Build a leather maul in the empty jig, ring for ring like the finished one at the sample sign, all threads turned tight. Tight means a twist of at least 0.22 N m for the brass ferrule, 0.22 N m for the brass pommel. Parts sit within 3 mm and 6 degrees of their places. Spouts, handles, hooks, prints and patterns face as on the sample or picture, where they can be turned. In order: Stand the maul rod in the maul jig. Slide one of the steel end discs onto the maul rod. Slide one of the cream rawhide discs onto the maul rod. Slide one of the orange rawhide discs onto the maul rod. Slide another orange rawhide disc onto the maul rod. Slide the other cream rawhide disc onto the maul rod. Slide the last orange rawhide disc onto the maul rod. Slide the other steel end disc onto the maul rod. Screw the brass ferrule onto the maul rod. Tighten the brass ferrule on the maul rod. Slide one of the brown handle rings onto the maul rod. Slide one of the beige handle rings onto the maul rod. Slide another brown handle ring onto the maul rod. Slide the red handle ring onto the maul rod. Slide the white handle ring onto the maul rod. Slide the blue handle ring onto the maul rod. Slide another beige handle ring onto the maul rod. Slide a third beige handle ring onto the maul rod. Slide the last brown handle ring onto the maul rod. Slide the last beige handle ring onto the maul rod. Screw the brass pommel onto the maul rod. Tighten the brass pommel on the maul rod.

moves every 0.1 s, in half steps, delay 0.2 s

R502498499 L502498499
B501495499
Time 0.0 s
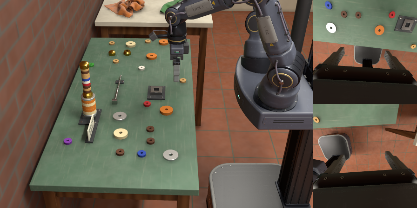C533 R565677741500600500501500600110e614588687 L519688586500600500501500600110e576592546

B502483497
B504467495
B505453494
B506445492
B506446492
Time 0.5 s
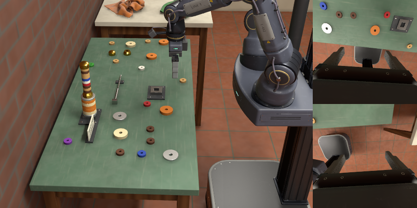C533 R566676750500600500502500600110e614588694 L518688595500600500502500600110e575592553

B506453493
B504465495
L502500492 B502481497
hold
hold
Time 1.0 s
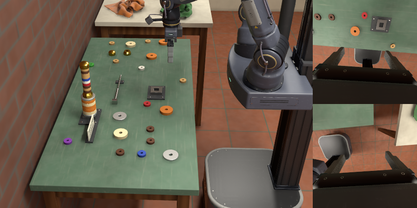C533 R567677777500600500504500600110e613588719 L515688623500600499504501600110e571592580

hold
hold
hold
hold
hold
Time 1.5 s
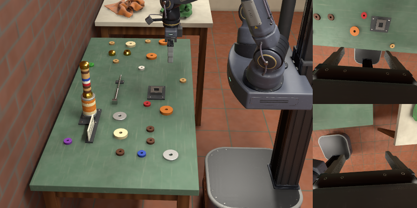C533 R567677777500600500504500600110e613588721 L515688623500600500504500600110e571592582

hold
R502502499 L502502499
R502510499e500512500 L502510499e500512500
R502522499e500526500 L502522499e500526500
R500534498e500538500 L500534498e500538500
R500540498e500542502 L500542498e498542501
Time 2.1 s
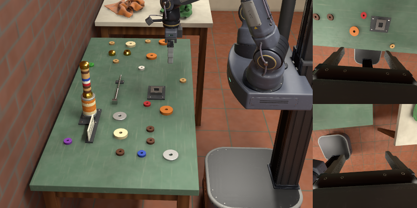C533 R567679777500600500504500600110e613589721 L515690623500600500504500600110e571593582

R502552499e497544503 L502552499e495546503
R502552499e498544501 L502552499e496546501
R500544498e498544500 L502546499e498544500
R503538497e500542500 L503540497e500542500
R503540497e500542500 L503540497e500542500
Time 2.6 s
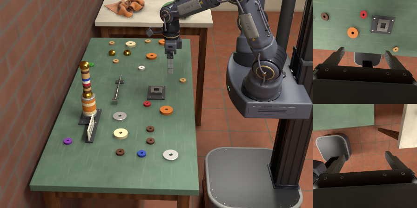C533 R567691777500600500504500600110e613600722 L515702623500600500504500600110e570604582

R502540499e500542500 L500538498e500542500
R500540498e500542500 L500540500e500542500
R502540499e500542500 L502542499e500542502
R502540499e500542500 L502542499e500542500
R502542499e500544500 L502542499e500544500
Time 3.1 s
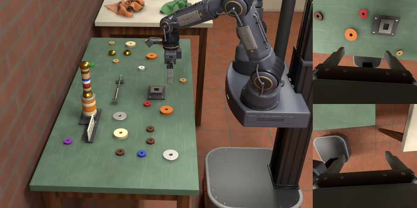C533 R567702777500600500504500600110e613611722 L515713623500600500504500600110e570615582

R502538499e500542500 L500538498e500542500
R502540499e500542500 L500540498e500542500
R500540498e500542500 L500540498e500542500
R500540498e500544500 L502542499e500544500
R500540498e500544500 L502542499e500544500
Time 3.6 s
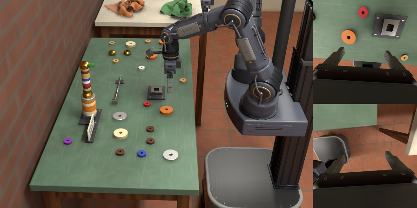C533 R567713777500600500504500600110e613622722 L515724623500600500504500600110e570626582

R502536499e502542499 L502536499e502542499
R502528499e503540497 L502528499e505540497
R502516499e503526497 L502516499e504526499
R500504498
hold
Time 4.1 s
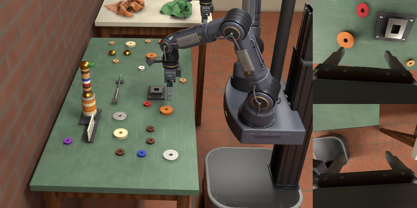C533 R567723777500600500504500600110e613633721 L515734623500600500504500600110e571637582

hold
hold
hold
R488500481499506498460 L499500479499498504467
R473502460495512495460 L499500454499494510500
R454504437491518494460 L498500425498492518500
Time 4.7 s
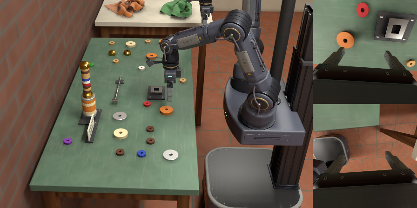C533 R567723777500600500504500600110e613635721 L515734623500600500504500600110e571639582

R441506423490524491500 L497502406497490522500
R434508411488526489460 L496502394498488524500
R432508411488526489460 L496500392498488526500
R434506411488526491460 L496500394496488526500
R432506411486528490500 L496500392496488526500
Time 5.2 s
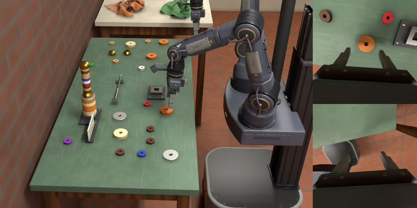C533 R554725760507599492522506597076e609636724 L514735604485599497496502600077e582636573

R432506411486528490500 L496500392496488524500
R430506410488528489500 L497498390496488526500
R432506411488528489500 L496498392496488526500
R430506410488528491500e443522512 L496498392496486526500
R431506413488528491500 L496500394496486524500
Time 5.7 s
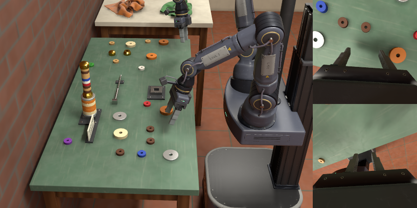C533 R536727737513597479546513588036e597639727 L513735576463593491485503599077e596634565

R431506413486528490500 L496498392496488526500
R431506413486528490500 L498498394496488526500
R431506413488526491500 L498498401496488524500
R430506410488526491500 L500498418498490518500
R429506412488528491500 L501496440499494512500
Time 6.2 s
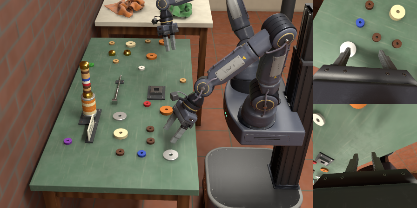C533 R518728714516592465568516572036e581645729 L512735548445582483473502596077e603635562

R429506412488528491500 L500496467498496508500
R429506412488528491500
R431506414488528491500
R431504414488528491500
R427504413488528491500
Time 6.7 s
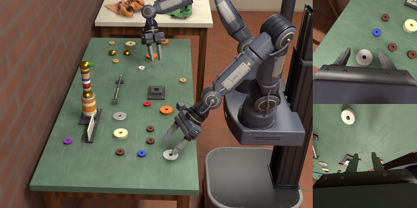C533 R499730690514586451585515551036e564653724 L512735534438575479468500595077e602635562

R429504414488526491500
R427506412486528490500 L502498500
R429506414486528490500
R428504416488528491500
R428504416488526491500
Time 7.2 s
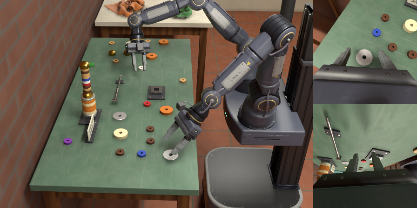C533 R480732667509579440596510527036e549663714 L512735534438575479468500595077e602635562

R429504414488526491500
R433504421488526491500
R446502437491522494500
R462504455493516496500
R481500479
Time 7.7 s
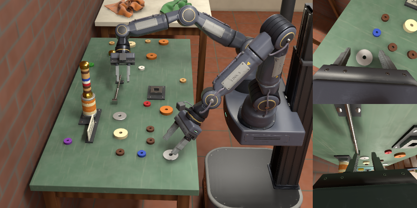C533 R461733645501572430600502503036e537678700 L512735534438575479468500595077e602635562

R493498494
hold
hold
hold
hold
R503498503 L501498502
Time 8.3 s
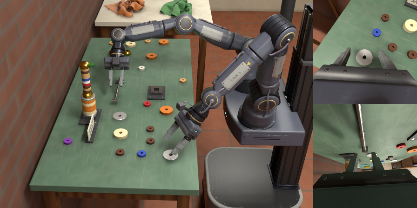C533 R455734639497570428600500496036e534684695 L512735534438575479468500595077e602635562

R503496503 L503496503
hold
hold
hold
R502516500
R502532500
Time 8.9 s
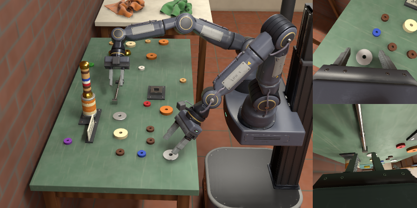C533 R455734639497570428600500496036e534683696 L512734535438575479468500595077e602635562

R502542500
R502540500500502500500
R502534500
R502526500
R502514500
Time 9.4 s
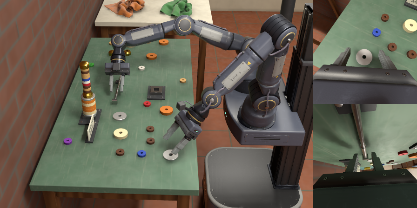C533 R456743639497570428600500495036e533686696 L512734535438575479468500595077e602635562

hold
hold
R501498502500500500464
hold
R502498500
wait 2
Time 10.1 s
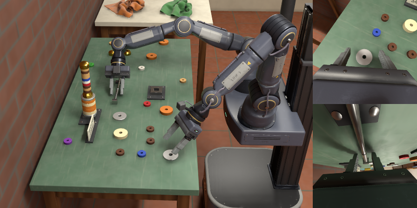C533 R455745639497570428600500495036e532687696 L512734535438575479468500595077e602635562

hold
hold
hold
R508478502
R512460501501498502500
R518456502510490511500
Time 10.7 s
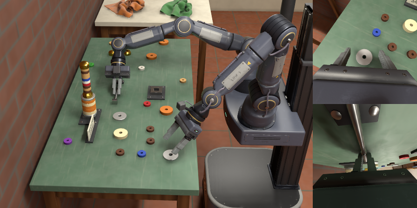C533 R455745639497570428600500495011e532687696 L512734535438575479468500595077e602635562

R523470506518482517500
R528476505522478520500
R530480505524476520500
R532482506524476520500
R531482508523478522500
